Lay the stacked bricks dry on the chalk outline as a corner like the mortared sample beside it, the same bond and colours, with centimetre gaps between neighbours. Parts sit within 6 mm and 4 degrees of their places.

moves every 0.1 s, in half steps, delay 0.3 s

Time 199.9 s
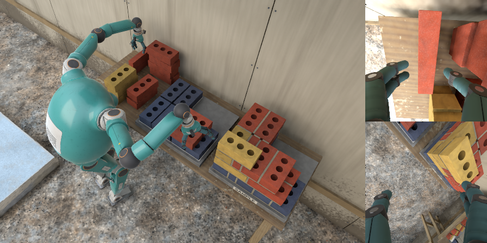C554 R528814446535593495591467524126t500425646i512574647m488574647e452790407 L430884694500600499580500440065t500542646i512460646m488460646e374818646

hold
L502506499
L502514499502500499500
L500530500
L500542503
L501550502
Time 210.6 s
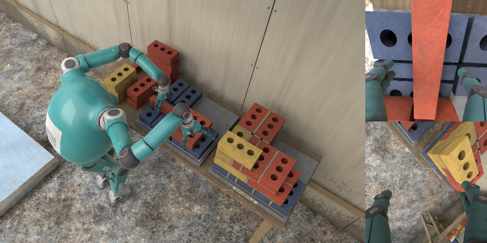C554 R528814446535593495591467524126t500425646i512574647m488574647e452789407 L481889564499600500561501580120t500569646i512432647m488432647e422811604

L498500501500502500500
L492500507500504500500
L479498516500512500500
L462496530498522501500
L448492540497530503500
L438488548497534503500
L435482551497536503500e452476560
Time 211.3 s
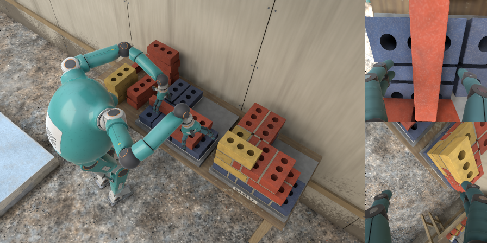C554 R528814445535593495591467524126t500425646i512574647m488574647e452789407 L479889565499600500564501577120t500569646i512432647m488432647e421810607

L435478551497538505500
L435474551497538505500
L434472549498536504500
L434470549500536503500
L437466549500536503500
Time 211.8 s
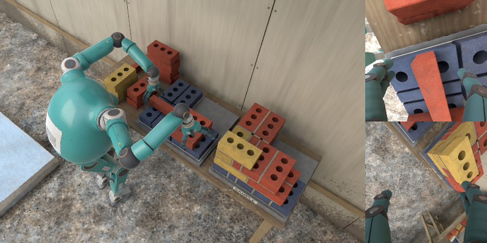C554 R528814446535593495591467524126t500425646i512574647m488574647e452789407 L463885578497600498585504552120t500569646i512432647m488432647e409805623

L437466549500538503500
L437468549498538501500
L435472551500536500500
L434474549500536500500e426480527
L434478549501538502500e423480524
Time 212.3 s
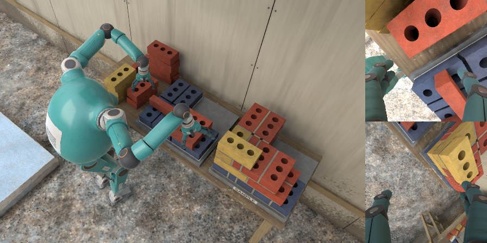C554 R528814446535593495591467524126t500425646i512574647m488574647e452789407 L445877592494600499598506520120t500569646i512432647m488432647e391800636

L437482549501538502500
L437486549500536500500
L437490549498536501500
L435494551500538503500
L435498551501538502500
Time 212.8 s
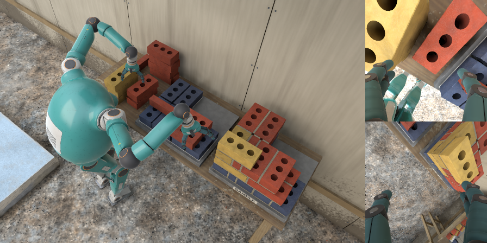C554 R528814446535593495591467524126t500425646i512574647m488574647e452790407 L427871605494600501599506484120t500569646i512432647m488432647e370795644

L437500547500536500500
L442500543500532500500
L456498535500526500500e440492492
L473500521501516502500
L489500509501508502500
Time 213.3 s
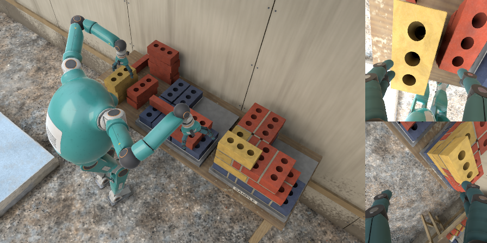C554 R528814446535593495591467524126t500425646i512574647m488574647e452790407 L409869619495600503587506452120t500569646i512432647m488432647e346796647

L497500503
hold
L500500500
hold
L503506500
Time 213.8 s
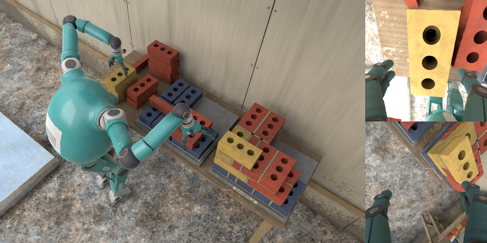C554 R528814446535593495591467524126t500425646i512574647m488574647e452789407 L402869624495600504580507440120t500569646i512432647m488432647e337795645

L503512500
L503528500
L501548502
L500560500
L500564500
L500554500
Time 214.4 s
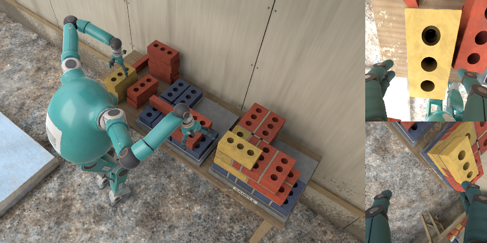C554 R528814446535593495591467524126t500425646i512574647m488574647e452789407 L403872624495600504580507440120t500569646i512432647m488432647e338796646

L499536498
L500518500
hold
hold
hold
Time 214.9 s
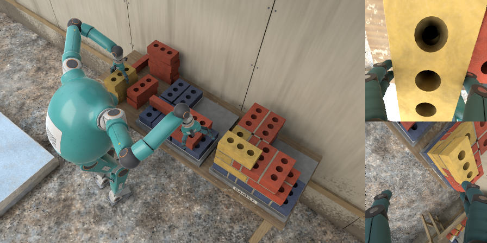C554 R528814446535593495591467524126t500425646i512574647m488574647e452789407 L403886624494600504580507440120t500569646i512432647m488432647e342802648

Lt500495500i500505500m500505500
hold
Li500505500m500505500
Lt500497500i500505500m500505500
Li500505500m500505500
Lt500503500i500505500m500505500
Li500505500m500505500
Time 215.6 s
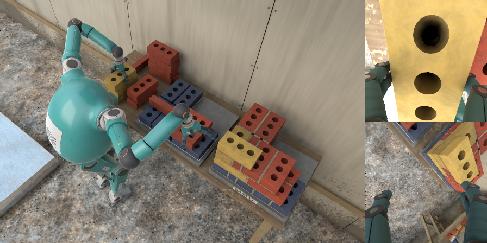C554 R528814446535593495591467524126t500425646i512574647m488574647e452789407 L403887624495600505580507440110t500565646i512437647m488438647e342803648

Li500505500m500505500
Li500505500m500505500
Li500505500m500505500
Li500505500m500505500
Lt500495500i500501500m500501500
Lt500481502i500510501m500510501
Lt500468501i500521500m500521500
Lt500460499i500530498m500530498
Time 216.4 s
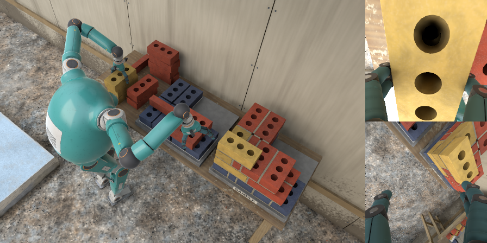C554 R528814446535593495591467524126t500425646i512574647m488574647e452789407 L403887624494600505580507440104t500568646i512447646m488447646e342803648

Li500530498
L498498501t500461498i500533497m500533497
L498492501
L498488501
L498484501
L498480501
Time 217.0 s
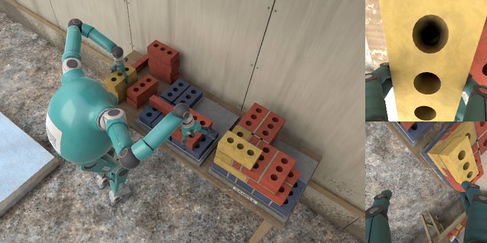C554 R528814445535593495591467524126t500425646i512574647m488574647e452789407 L403887624494600505580508440096t500561646i512448647m488448647e342803648

L500478500t500460497i500531497m500531497
L503474497
L503474497
L505474496
L508462491499496498500
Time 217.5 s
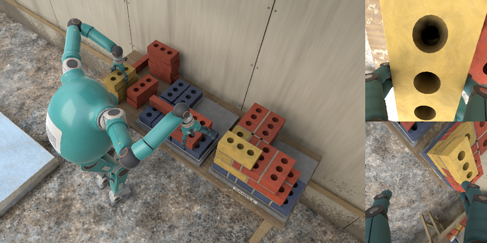C554 R528813446536593495591467524126t500425646i512574647m488574647e452790407 L402886624494600504580507440096t500561646i512447647m488447647e341802648

L519458476499488498500
L533460458502478499500e544482499
L544462444500470500500e562482499
L551456437500466500500e573482495
L553454433500464500500e577482491
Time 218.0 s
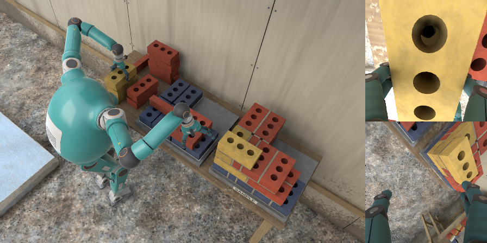C554 R528813446536593495591466524126t500425646i512574647m488574647e452789407 L405880621495600504584507446096t500560646i512447647m488447647e342800648

L550458433500462500500e576480487
L550460433499462498500e574478481
L553466433499462498500
L553472433500462500500
L550480433500464500500
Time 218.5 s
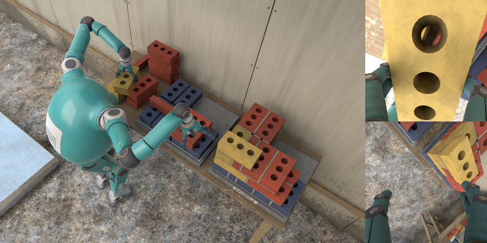C554 R528814446535593495591467524126t500425646i512574647m488574647e452790407 L419872604493600502597507476096t500560646i512447647m488447647e363797646

L551482434500464497500
L553484433500462497500
L553486433499462498500
L550488433500464500500
L551488434500464500500e565494449
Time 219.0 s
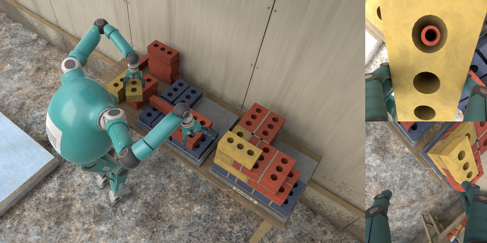C554 R528814446535593495591467524126t500425646i512574647m488574647e452790407 L434869586494600500599506511096t500560646i512447647m488447647e384795638

L551488434499464498500e559492446
L551488434500462497500e553492446
L550486433500462497500e552492441
L551486434499464498500e548496442
L551486434499464498500e547498438
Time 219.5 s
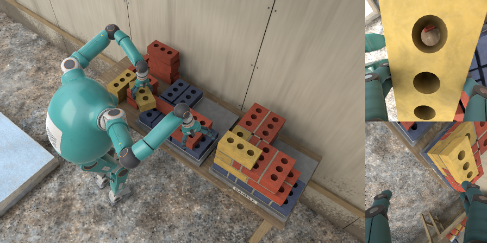C554 R528814446535593495591467524126t500425646i512574647m488574647e452790407 L448869567494600497589507545096t500560646i512447647m488447647e403794626

L548490437500464497500e541496438
L545498442500466497500e538504440
L534504457500474500500e527504452
L520506474499486498500e518504469
L508500488500494497500e508500485
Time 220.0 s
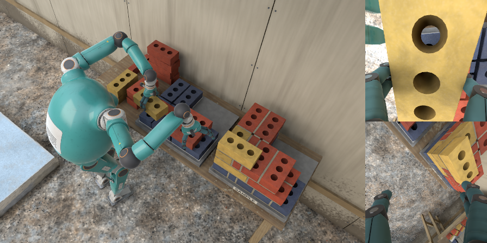C554 R528814446535593495591467524126t500425646i512574647m488574647e452790407 L462870549496600495568507573096t500560646i512447647m488447647e417795609

L500494497e503498495
Le500496500
hold
hold
hold
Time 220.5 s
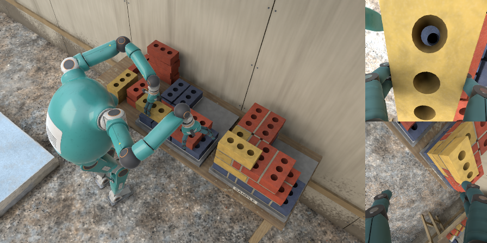C554 R528814446535593495591467524126t500425646i512574647m488574647e452790407 L466874544496600495560507580096t500560646i512447647m488447647e421798602

hold
L497484500
hold
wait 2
L499494498500500500500
L499504498498500501500
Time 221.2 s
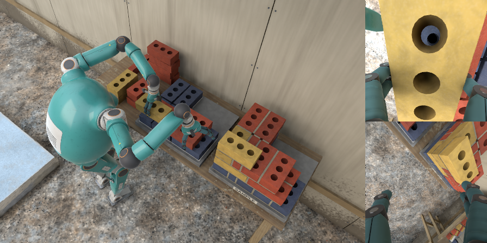C554 R528814446535593495591467524126t500425646i512574647m488574647e452790407 L466873544497600494560507579096t500560646i512447647m488447647e421797602

L499520498
L499530498e508518493
L499536498e508520493
L499536498e508520493
L498536501e508518493
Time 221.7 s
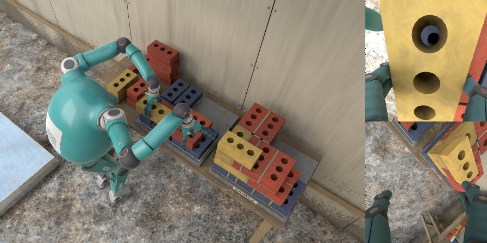C554 R528814446535593495591467524126t500425646i512574647m488574647e452790407 L466878544496600494560508579096t500560646i512447647m488447647e422800602

L497532500e506520495
L498520501e505516496
L500508500e503508497
L500496500e502498499
Le502494496
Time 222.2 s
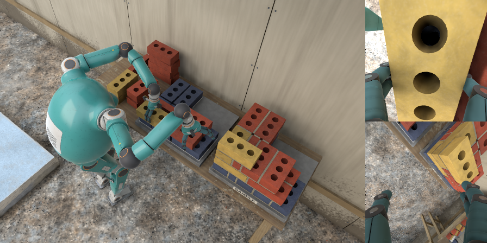C554 R528814446535593495591467524126t500425646i512574647m488574647e452790407 L466892544495600494560508579096t500560646i512447647m488447647e424807601

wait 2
L497502500t500480501i500516500m500516500
Lt500499500i500500501m500500501
L497500500t500501500i500498500m500498500
L497500500501500502500t500502500i500497500m500497500
Lt500503500i500497500m500497500
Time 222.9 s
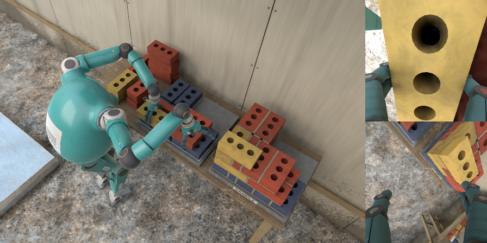C554 R528814446535593495591467524126t500425646i512574647m488574647e452790407 L466893544496600493560508579097t500561645i512447647m488447647e424809601

Lt500505500i500492500m500493500
Lm500493500
Lt500501500
Lt500497500
hold
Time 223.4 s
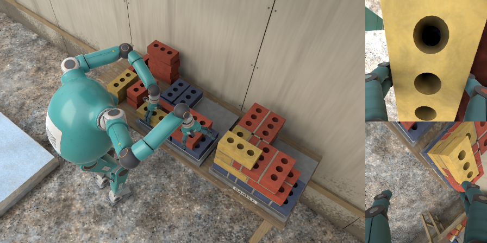C554 R528814446535593495591467524126t500425646i512574647m488574647e452790407 L466893544495600493560508579109t500567645i512440647m488441647e424809601

L500494500
L500484500
L500472500506500495500
L499466498518500484500e502446477
L502466499527500479500e503436463
L503474503530502479500e503444458
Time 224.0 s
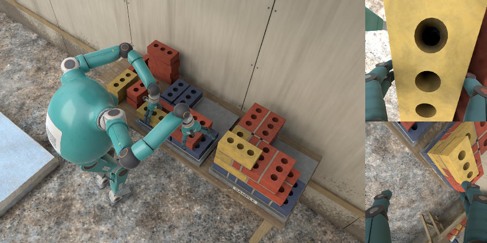C554 R528814446535593495591467524126t500425646i512574647m488574647e452790407 L466891544496600494560507579110t500565645i512437647m488438647e424808601

L509484511522502483500
L514494519
L514496519
L510498515m500503500
Li500507501m500506501
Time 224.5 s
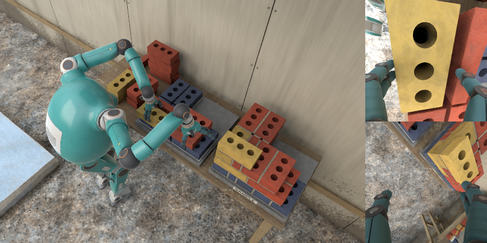C554 R528814445535593495591467524126t500425646i512574647m488574647e452790407 L467885545512598515560481577112t500565645i512435647m488436647e424795593

L508498509i500509502m500509502
Lt500500501i500511502m500510502
L506498510i500513503m500512503
Li500514503m500513503
L508498512i500515503m500514503
L509498511i500515503m500515503
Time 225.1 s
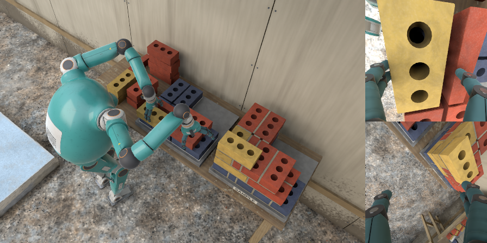C554 R528814445535593495591467524126t500425646i512574647m488574647e452790407 L468885546512598515560481577118t500565645i512430645m488430645e424795594

L509498511i500515503
L508498512i500515503m500514503
L508498512i500515503m500514502
hold
L509498511i500514502
